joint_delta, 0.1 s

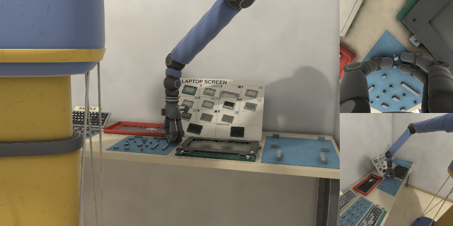R joints 77 60 -118 98 -51 -12 -71, 622 -489 -5, 1 1 -100, -96 -28 -1, 16, tips 0 -20 158, 15 19 160, -15 19 160. Torso joints 915. Base. Camera -1107 -268 442, 98 -12 -18, -12 -99 0

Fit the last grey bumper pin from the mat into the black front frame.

R501499500497496503501499t500501500i500499500m500500500 B500500500
